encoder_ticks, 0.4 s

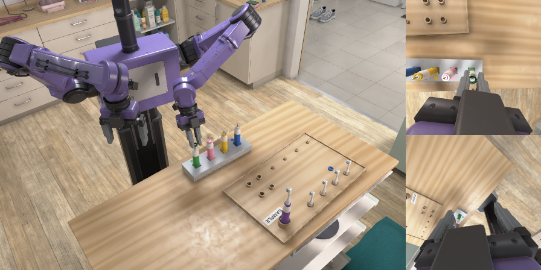R joints 152 28 46 94 109 104 -137, 475 -159 366, 0 0 -100, -57 -82 0, 94. L joints 137 32 52 136 -70 -67 113, 382 94 161, 31 -1 -95, -2 -100 0, 19. Torso joints 787. Base. Camera 1244 -270 1004, -69 32 -65, 46 89 -5
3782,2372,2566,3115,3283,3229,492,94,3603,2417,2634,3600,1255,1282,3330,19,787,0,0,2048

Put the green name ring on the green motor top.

3782,2372,2566,3115,3283,3229,493,94,3576,2397,2611,3601,1196,1308,3359,0,787,0,0,2048
